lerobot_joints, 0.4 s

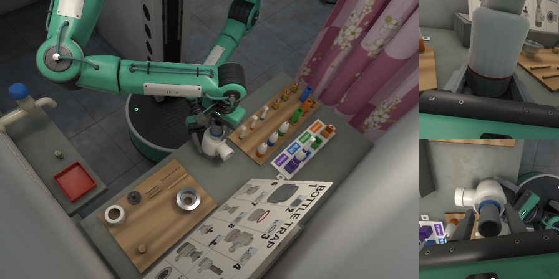R joints 55 38 -73 103 62 -91 125, 542 -174 945, 0 -1 -100, -91 -42 1, 54. L joints 12 -8 -63 61 -91 -48 108, 537 -175 820, 97 -23 -9, -23 -97 0, 71. Torso joints 786. Base. Camera 887 -514 1696, -37 34 -86, 52 85 11
{"right_j1.pos": 54.7, "right_j2.pos": 38.2, "right_j3.pos": -72.6, "right_j4.pos": 102.7, "right_j5.pos": 61.9, "right_j6.pos": -90.9, "right_j7.pos": 125.2, "right_grip.pos": 49, "left_j1.pos": 11.8, "left_j2.pos": -7.8, "left_j3.pos": -62.7, "left_j4.pos": 61.3, "left_j5.pos": -91.1, "left_j6.pos": -47.8, "left_j7.pos": 107.8, "left_grip.pos": 64, "t1.pos": 785.9, "forward.pos": 0.0, "left.pos": 0.0, "turn_left.pos": 0.0}

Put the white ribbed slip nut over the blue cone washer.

{"right_j1.pos": 58.4, "right_j2.pos": 42.0, "right_j3.pos": -69.9, "right_j4.pos": 106.2, "right_j5.pos": 66.9, "right_j6.pos": -94.8, "right_j7.pos": 124.2, "right_grip.pos": 49, "left_j1.pos": 11.9, "left_j2.pos": -7.9, "left_j3.pos": -62.7, "left_j4.pos": 61.0, "left_j5.pos": -91.1, "left_j6.pos": -47.8, "left_j7.pos": 108.1, "left_grip.pos": 59, "t1.pos": 787.0, "forward.pos": 0.1, "left.pos": 0.0, "turn_left.pos": 0.0}
